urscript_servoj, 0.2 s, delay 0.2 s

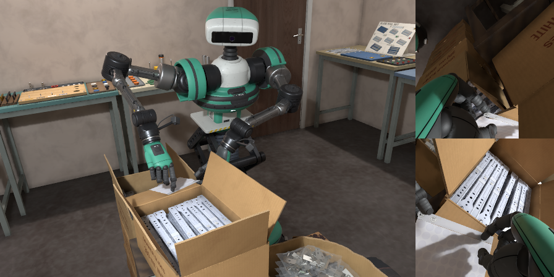R joints 26 113 -34 110 103 -35 5, 453 -470 915, -6 -1 -100, 100 6 -6, 0, tips 18 53 119, 21 84 126, 6 44 74, -10 41 66, -22 39 60. L joints 85 -14 -87 58 93 -49 153, 459 -355 902, -4 -98 -19, 0 -19 98, 6, tips 15 -32 124, 16 -63 125, 7 -44 74, -10 -40 66, -21 -39 59. Torso joints 212. Base. Camera 1391 -742 1483, -83 38 -40, 44 90 -5
servoj([0.4534, 1.9728, -0.5953, 1.9158, 1.8037, -0.6080, 0.0859]) # right
rq_move(255) # right
set_thumb([0.018, 0.053, 0.119]) # right
set_index([0.021, 0.084, 0.126]) # right
set_middle([0.006, 0.044, 0.074]) # right
set_ring([-0.010, 0.041, 0.066]) # right
set_little([-0.022, 0.039, 0.060]) # right
servoj([1.4821, -0.2496, -1.5190, 1.0107, 1.6223, -0.8572, 2.6716]) # left
rq_move(239) # left
set_thumb([0.015, -0.032, 0.124]) # left
set_index([0.016, -0.063, 0.125]) # left
set_middle([0.007, -0.044, 0.074]) # left
set_ring([-0.010, -0.040, 0.066]) # left
set_little([-0.021, -0.039, 0.059]) # left
set_torso([0.212])
set_base([0.000, 0.000, 0.0000])

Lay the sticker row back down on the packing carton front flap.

servoj([0.4508, 1.9705, -0.5928, 1.9139, 1.8018, -0.6100, 0.0865]) # right
set_thumb([0.018, 0.052, 0.119]) # right
set_index([0.019, 0.089, 0.125]) # right
set_little([-0.021, 0.039, 0.059]) # right
servoj([1.4811, -0.2686, -1.5144, 0.9818, 1.6260, -0.8610, 2.6586]) # left
set_thumb([0.015, -0.031, 0.124]) # left
set_index([0.015, -0.062, 0.125]) # left
set_middle([0.006, -0.044, 0.074]) # left
set_base([0.000, 0.000, -0.0003])
